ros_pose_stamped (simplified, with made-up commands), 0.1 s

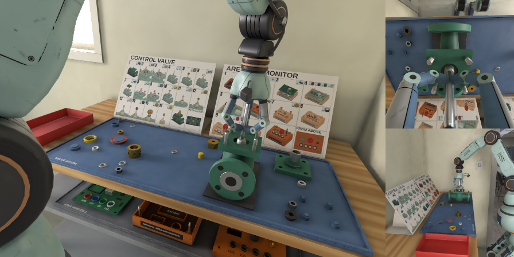R 409 -197 1018, -1 0 -100, 49 87 0, 5, tips 0 -11 132, 8 5 132, -9 5 132. Base. Camera -106 -242 1238, 86 30 -41, 36 -93 6
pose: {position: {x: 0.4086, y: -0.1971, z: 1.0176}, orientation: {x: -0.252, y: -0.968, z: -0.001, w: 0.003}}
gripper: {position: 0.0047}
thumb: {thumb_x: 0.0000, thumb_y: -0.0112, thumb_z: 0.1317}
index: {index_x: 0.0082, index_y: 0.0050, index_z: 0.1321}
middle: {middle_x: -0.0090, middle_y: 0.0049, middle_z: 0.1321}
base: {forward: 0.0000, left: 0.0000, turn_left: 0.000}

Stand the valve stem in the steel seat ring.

gripper: {position: 0.0073}
thumb: {thumb_x: 0.0000, thumb_y: -0.0134, thumb_z: 0.1318}
index: {index_x: 0.0104, index_y: 0.0060, index_z: 0.1323}
middle: {middle_x: -0.0110, middle_y: 0.0055, middle_z: 0.1322}
